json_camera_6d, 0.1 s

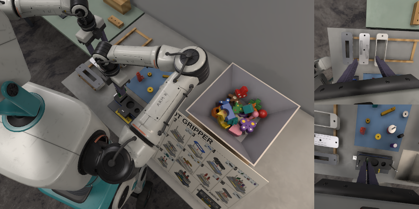R -156 -57 906, 7 43 90, 73 59 -33, 5. L -265 -249 986, 7 42 90, 53 -78 33, 70. Base. Camera 900, -7 -42 -90
{"right": {"position": [-0.156, -0.057, 0.906], "rotation": [0.675, -0.685, 0.273, 0.735, 0.591, -0.334], "gripper": 0.005}, "left": {"position": [-0.265, -0.249, 0.986], "rotation": [-0.848, -0.452, 0.276, 0.525, -0.785, 0.329], "gripper": 0.070}, "base": [0.000, 0.000, 0.000]}

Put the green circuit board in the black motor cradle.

{"right": {"position": [-0.160, -0.046, 0.922], "rotation": [0.675, -0.685, 0.275, 0.735, 0.592, -0.330], "gripper": 0.000}, "left": {"position": [-0.265, -0.249, 0.986], "rotation": [-0.848, -0.452, 0.276, 0.525, -0.785, 0.329], "gripper": 0.070}, "base": [0.000, 0.000, 0.000]}
